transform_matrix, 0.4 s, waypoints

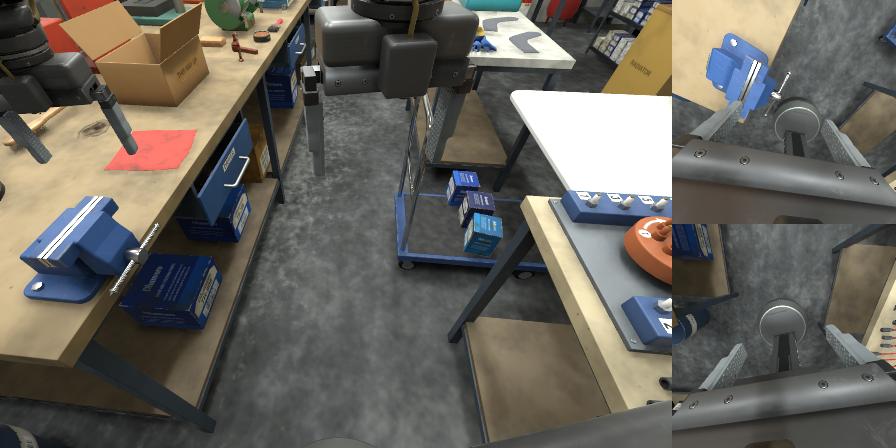R 374 -102 359, 0 0 -100, 0 -100 0, 110. L 570 278 282, 0 0 -100, 0 -100 0, 110. Base. Head -10 48. Camera 129 -13 536, 66 -12 -74, -18 -98 0
right matrix: 1.000 -0.001 -0.002 0.374 -0.001 -1.000 -0.001 -0.102 -0.002 0.001 -1.000 0.359; gripper: 0.110
left matrix: 1.000 0.000 -0.002 0.570 0.000 -1.000 -0.001 0.278 -0.002 0.001 -1.000 0.282; gripper: 0.110
base: 0.000 0.000 0.000
head: -0.183 0.830

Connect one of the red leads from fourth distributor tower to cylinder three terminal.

right matrix: 1.000 0.000 -0.001 0.373 0.000 -1.000 0.000 -0.103 -0.001 0.000 -1.000 0.359
left matrix: 1.000 0.000 -0.001 0.569 0.000 -1.000 -0.001 0.277 -0.001 0.001 -1.000 0.283
base: 0.112 -0.006 -0.112
